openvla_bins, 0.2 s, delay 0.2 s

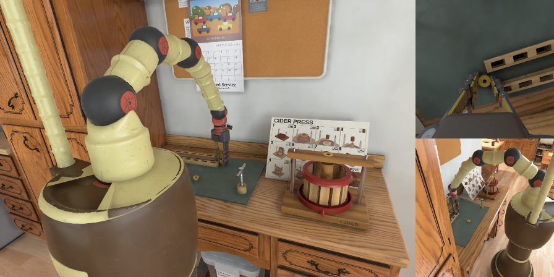R 79 117 1405, 8 92 39, -77 -19 61, 30. Base. Camera 699, -9 -92 -39

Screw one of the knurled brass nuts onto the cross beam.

128 116 122 128 128 128 38 128 128 128
